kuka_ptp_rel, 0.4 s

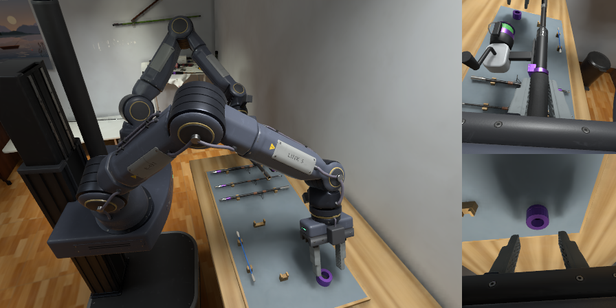R joints 4 44 -5 77 -52 60 -79, 578 -391 68, 7 -47 -88, 99 16 0, 52. L joints 24 36 38 112 33 33 82, 437 -9 147, 6 -87 -50, -98 -15 14, 23. Torso joints 454. Base. Camera 303 -698 636, 10 80 -59, 99 -11 1

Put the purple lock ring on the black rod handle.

R: PTP_REL {A1 0.14, A2 0.50, A3 -0.16, A4 0.13, A5 -0.19, A6 -0.60, A7 0.39}
L: PTP_REL {A1 -0.20, A2 0.14, A3 -0.09, A4 -0.17, A5 -0.04, A6 -0.04, A7 0.09}
L: GRIP(0.0)
